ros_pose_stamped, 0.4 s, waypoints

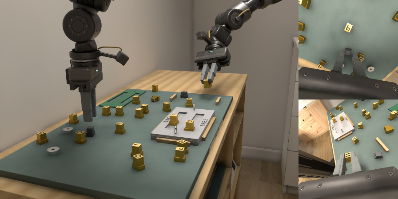R 420 -229 87, -4 83 -56, 97 -10 -21, 15. L 599 167 71, 0 0 -100, -34 94 0, 23. Base. Camera 165 732 307, 42 -86 -28, -90 -43 -3
right_pose: {position: {x: 0.4205, y: -0.2286, z: 0.0870}, orientation: {x: -0.689, y: -0.554, z: -0.277, w: 0.377}}
right_gripper: {position: 0.0151}
left_pose: {position: {x: 0.5994, y: 0.1674, z: 0.0710}, orientation: {x: -0.174, y: 0.985, z: 0.001, w: 0.002}}
left_gripper: {position: 0.0231}
base: {forward: 0.0000, left: 0.0000, turn_left: 0.000}

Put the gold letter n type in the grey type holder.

right_pose: {position: {x: 0.4210, y: -0.2287, z: 0.0591}, orientation: {x: -0.594, y: -0.637, z: -0.333, w: 0.363}}
right_gripper: {position: 0.0000}
left_pose: {position: {x: 0.5994, y: 0.1678, z: 0.0705}, orientation: {x: -0.174, y: 0.985, z: 0.001, w: 0.002}}
